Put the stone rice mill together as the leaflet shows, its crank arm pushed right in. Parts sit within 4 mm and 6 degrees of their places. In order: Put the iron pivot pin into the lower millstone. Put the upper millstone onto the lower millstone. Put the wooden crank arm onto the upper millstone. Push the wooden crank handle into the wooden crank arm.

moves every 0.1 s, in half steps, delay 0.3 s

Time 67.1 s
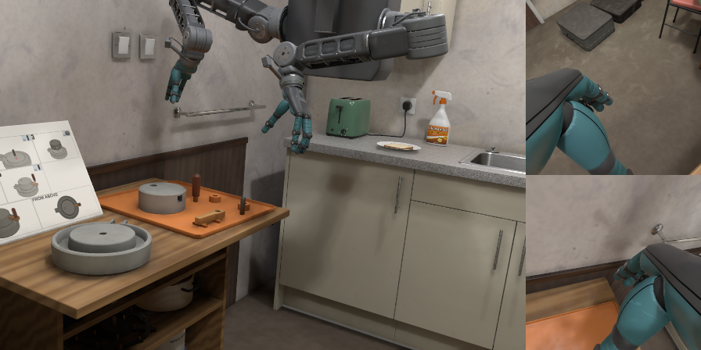C513 R430544687479597489472504596096t515488623i521606624m504606625r487607622e427450740 L515556598463593499433474570096t515512623i521394624m504394625r487393622e594486579

hold
B500500496
B500500487
B500500474
B500500460
B500500448
B500500439
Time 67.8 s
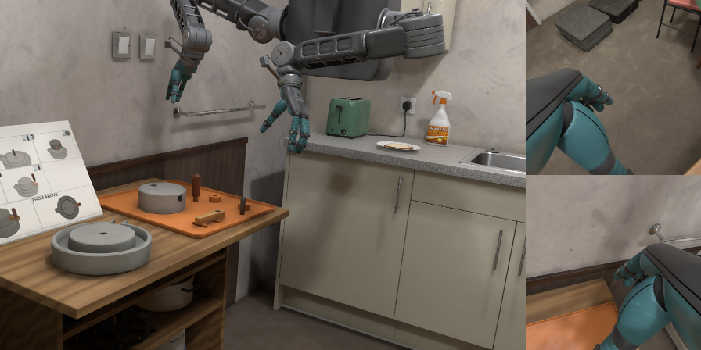C513 R429544689479597490473504596096t515488623i521606624m504606625r487607622e428450742 L513556599463593499434474571096t515512623i521394624m504394625r487393622e592486578

B500500432
B500500427
B500500424
B500500424
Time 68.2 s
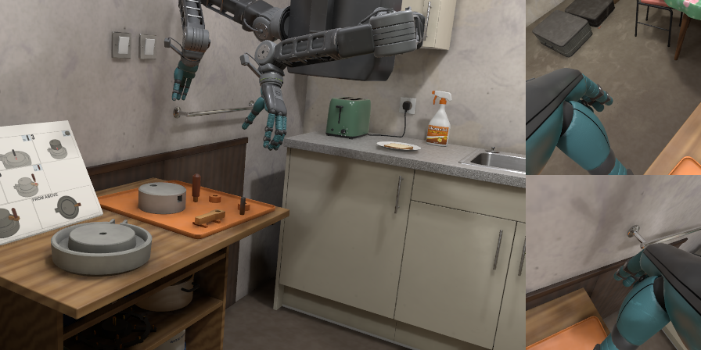C513 R430544712477597493490505599096t515488623i521606624m504606625r487607622e435450761 L497556608463593506448474581096t515512623i521394624m504394625r487393622e574486575

B500500427
B500500432
B500500439
B500500449
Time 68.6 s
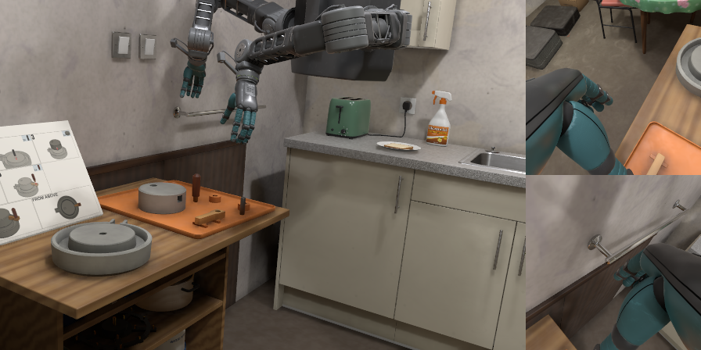C513 R435544737476597498510505599096t515488623i521606624m504606625r487607622e452450787 L480556623465593513465474590096t515512623i521394624m504394625r487393622e546486575

B500500460
B500500472
B500500486
hold
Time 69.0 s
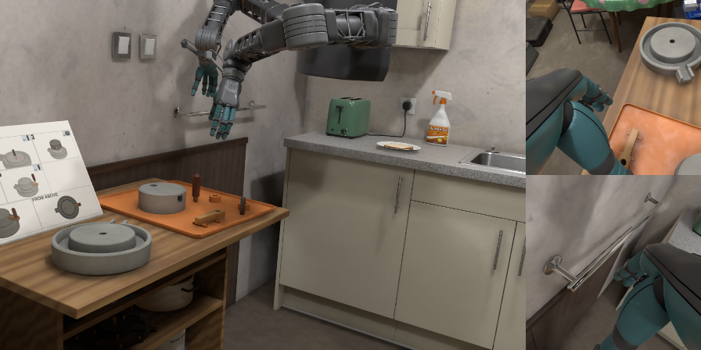C513 R444544760476597502528505596096t515488623i521606624m504606625r487607622e471450805 L467556639468593519482474595096t515512623i521394624m504394625r487393622e523486579

hold
R500502500 L500502500 B500500500
R500510500e500510500 L500510500e500510500
R500524500e501526502 L500524500e500526500
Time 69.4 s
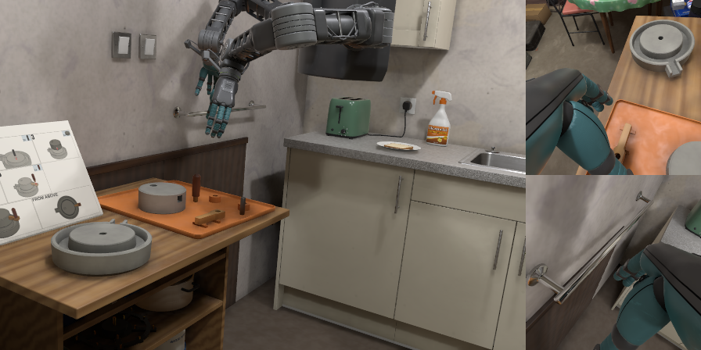C513 R447544765476597504533505594096t515488623i521606624m504606625r487607622e476450810 L464556644469593521487474596096t515512623i521394624m504394625r487393622e517486581

R500540500e500538500 L500540500e500538500
R500550500e497544499 L500550500e498546501
R500554500e495548497 L500554500e499550503
R500546500e497544499 L500546500e500546500
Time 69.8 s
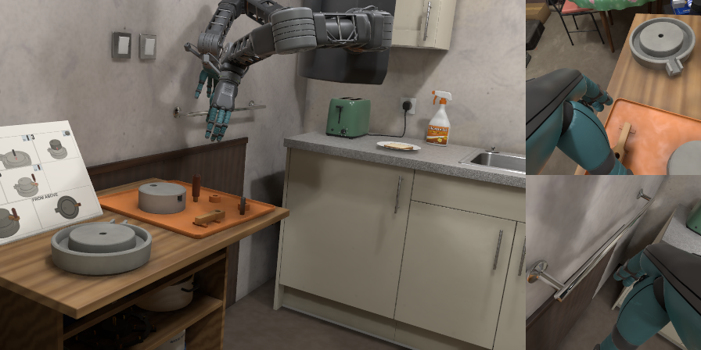C513 R447548765477597504534504594096t515488623i521606624m504606625r487607622e476453810 L464560644469593521487474596096t515512623i521394624m504394625r487393622e517489581

R500540500e500542500 L500540500e500542500
R500540500e500540500 L500540500e500540500
R500540500e500540500 L500540500e500538500
R500536500e503538501 L500536500e500538500
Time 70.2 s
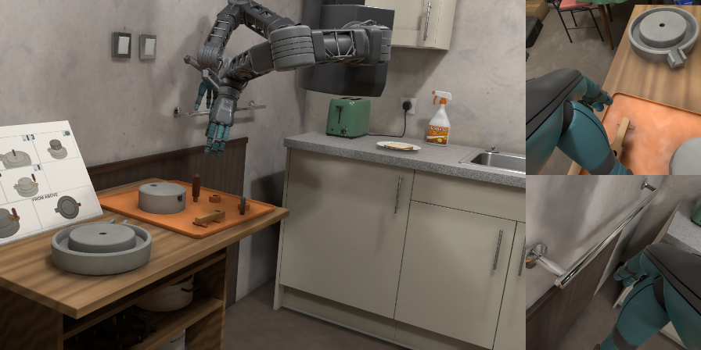C513 R447559765477597504534504594096t515488623i521606624m504606625r487607622e475463809 L464571644469593521487474596096t515512623i521394624m504394625r487393622e517499581

R500524500e508536506 L500524500e499532498
R500510500e508518506 L500510500
hold
hold
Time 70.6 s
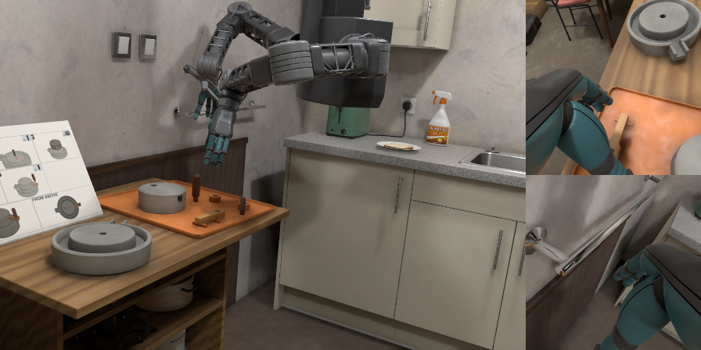C513 R447567766476597504534504594096t515488623i521606624m504606625r487607622e475471809 L464579644469593521487474596096t515512623i521394624m504394625r487393622e517507581

hold
hold
hold
L501502502502498499500
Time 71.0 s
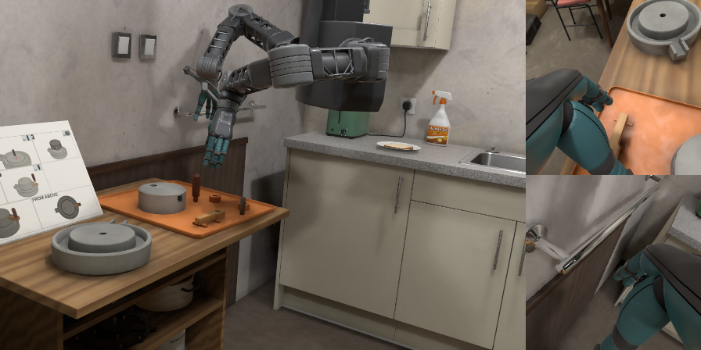C513 R447567766476597504533505594096t515488623i521606624m504606625r487607622e476474810 L464579644469593521487474596096t515512623i521394624m504394625r487393622e517509581

L504506505508494499500
L508512510516488499500e506500494
L511516513524482496500e509498490
L513516519530474496500e515504487
L515516527539466495500e520510483
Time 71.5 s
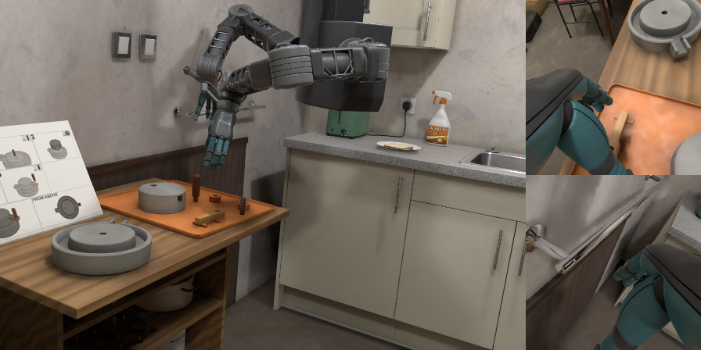C513 R447567766477597504534504594096t515488623i521606624m504606625r487607622e476474810 L464580644469592523485472595096t515512623i521394624m504394625r487393622e517510581

L517516532546458493500e521508482
L517512537551450489500e525506479
L515504539556442485500e532508475
L510496541561432481500e535510473
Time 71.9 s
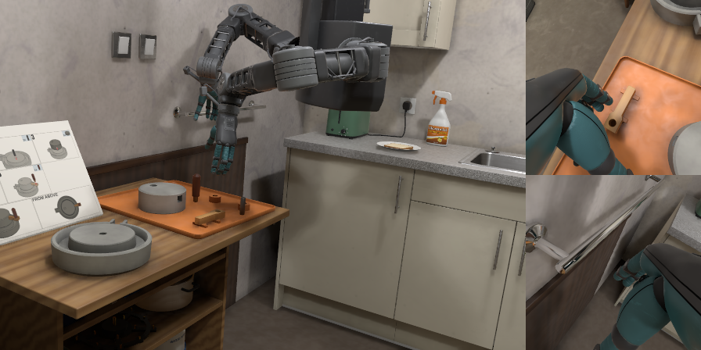C513 R447567766476597504534504594096t515488623i521606624m504606625r487607622e476473810 L467583649465586536467452582096t515512623i521394624m504394625r487393622e520511578

L505488540564424476500e537510473
L496476537567418473500e540510474
L486464532569412468500e544510473
L473456522570408464500e547508471
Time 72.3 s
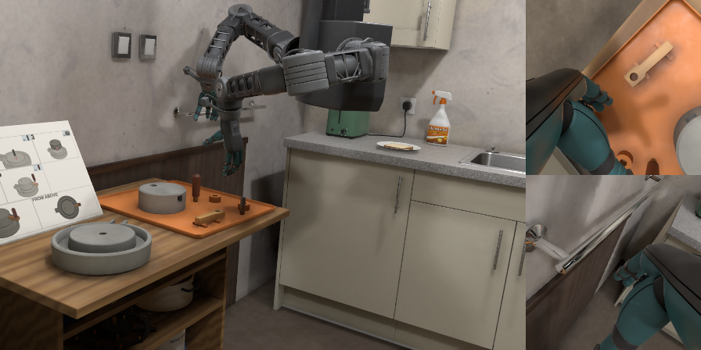C513 R447567766477597504534504594096t515488623i521606624m504606625r487607622e476473810 L470584658453572551435433535096t515512623i521394624m504394625r487393622e526512573

L462450506573406459500e550510473
L452444489575404454500e551508475
L444444470574404452500e551508476
L438446453575404454500e550506479
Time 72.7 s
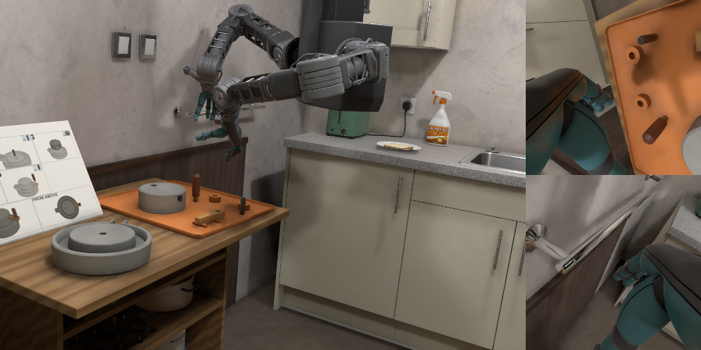C513 R447567765477597504533505594096t515488623i521606624m504606625r487607622e476474810 L466577665434559547425452455096t515512623i521394624m504394625r487393622e535514568

L436450435578408455500e551508481
L438458417576412457500e551510483
L444466403573414461500
L450474396570420464500
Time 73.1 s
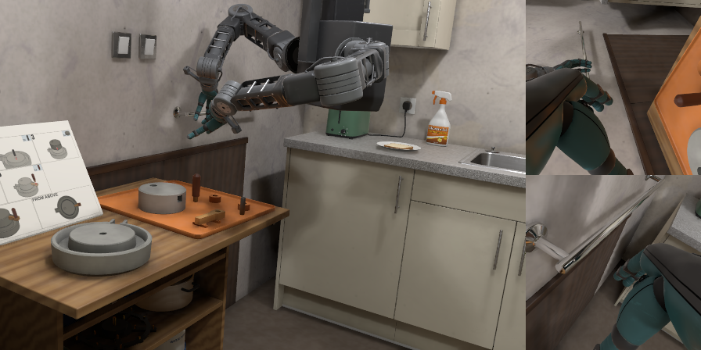C513 R447567766476597504534505594096t515488623i521606624m504606625r487607622e476473810 L454565659427563529473513404096t515512623i521394624m504394625r487393622e545515563

L459484391568426469500e543506490
L469490390561430475500
L479496395554436480500
L489502405547444482500
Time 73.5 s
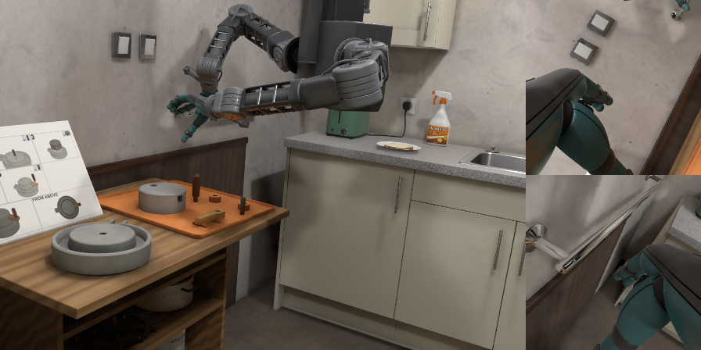C513 R447567765477597504533505594096t515488623i521606624m504606625r487607622e476474810 L442558638432571520541559430096t515512623i521394624m504394625r487393622e555516560

L495504415538454487500e524498496
L498506431531462492500e518494496
L501504447523470494500
L501504466515480495500
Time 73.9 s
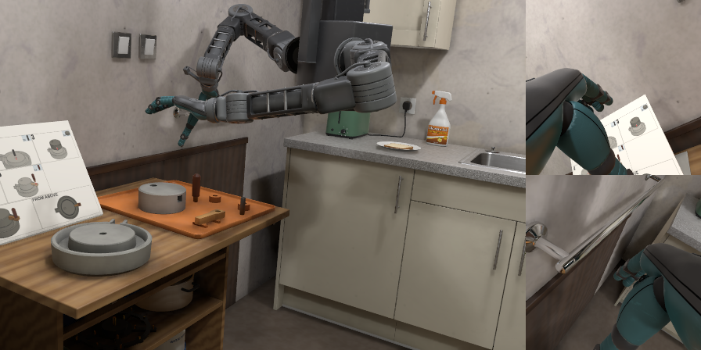C513 R447567765477597504534505594096t515488623i521606624m504606625r487607622e476474810 L438557616435574519572567486096t515512623i521394624m504394625r487393622e563516558

L501502483508490497500
L500502494
hold
hold
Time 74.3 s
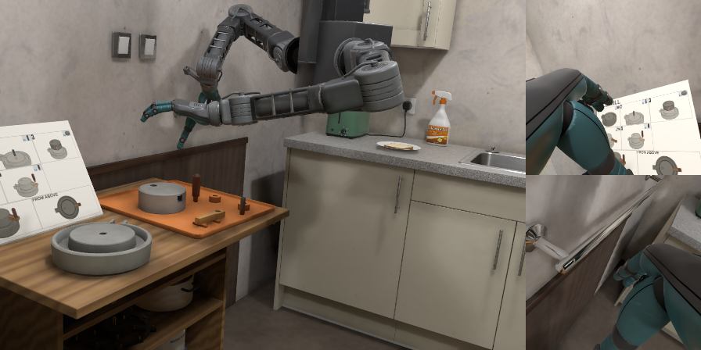C513 R447567766477597504534504594096t515488623i521606624m504606625r487607622e476474810 L438558604435573518576563515096t515512623i521394624m504394625r487393622e566516558

hold
L520514521496500495500t500491501i500509501m500509500r500510500
L542530543495502491500t500489501i500512501m500512500r500512500
L556542561494502487500t500486501i500513500m500512500r500512500
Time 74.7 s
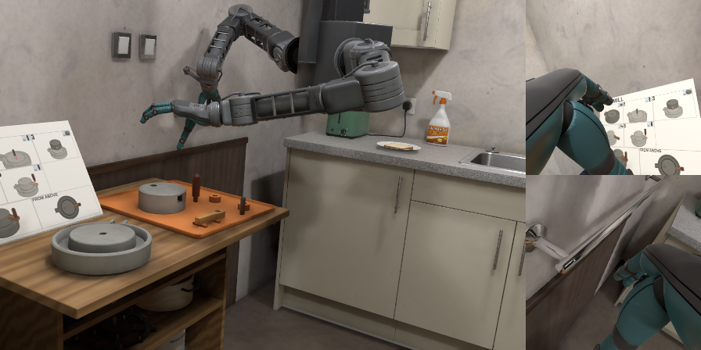C513 R447567765477597504534504594096t515488623i521606624m504606625r487607622e476474810 L438558603435573518576563517096t515512623i521394624m504394625r487393622e566516558

L563548568491502486500t500488500i500511500m500512500r500512500
L566548571491502486500t500488500i500512500m500512500r500512500e496506501
L568550570490504484500t500488500i500512500m500512500r500512500
L566550571490504484500t500489500i500510500m500511500r500511500
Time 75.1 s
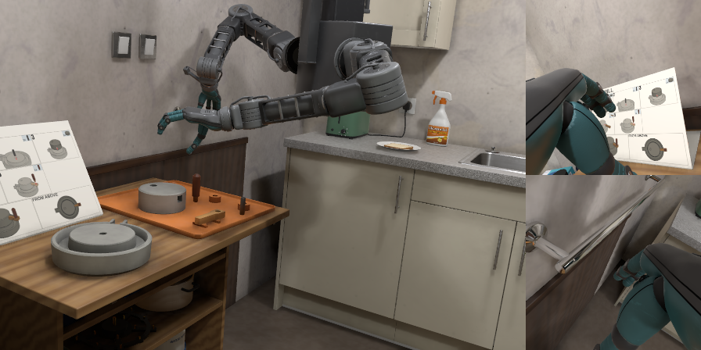C513 R447567765477597504534504594096t515488623i521606624m504606625r487607622e476474810 L447565613440579515580558514075t515498625i521409625m504407625r488407622e567516558

L566552571492502484500t500492500i500504500m500502500r500506500
L566550571493502485500t500499500i500503500m500504500r500504500e474528511
L566550571490502484500t500497500i500503500e466528511
L566550571490504484500t501484497i500511499m500507499r500501500e461534517
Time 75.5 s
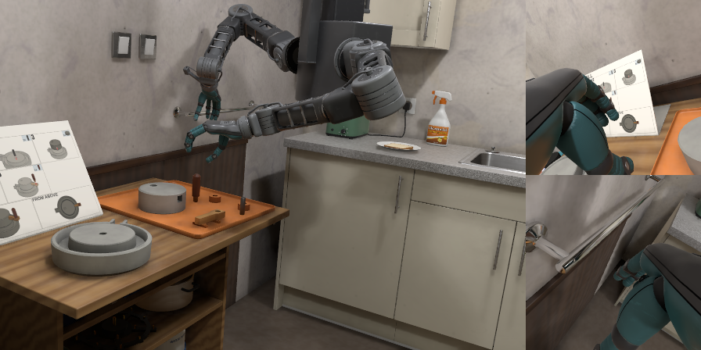C513 R447567765477597504534504594096t515488623i521606624m504606625r487607622e476474810 L462576628449586511586550509046t515484625i521423625m504422625r488422622e566519559

L566550571492504484500t500495499i500503499m500502499e461542522
L565550569492502484500t500504500i500497500m500499500e458550527
L565550569491502486500e455554534
R500500500 L562554566491502486500e456558540
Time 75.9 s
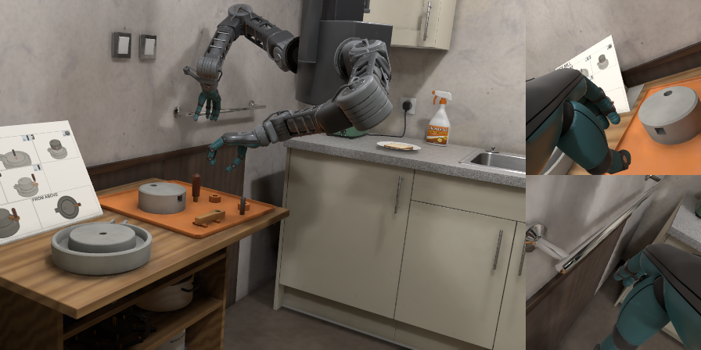C513 R447567766476597504534504594096t515488623i521606624m504606625r487607622e476473809 L477588643460591506591540504030t516474623i521430625m504427625r488424622e559526561

L554556560493502485500e463556542
L532554538495502491500e477544533
L510548518e492528520
L501530504499500498500
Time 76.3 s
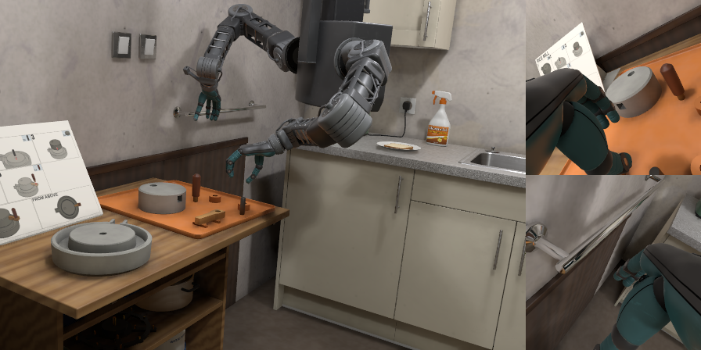C513 R447567765477597504534504594096t515488623i521606624m504606625r487607622e476474810 L491599657470595501595530500041t515481624i521425625m504425625r488424622e550538568

hold
hold
hold
L499514492
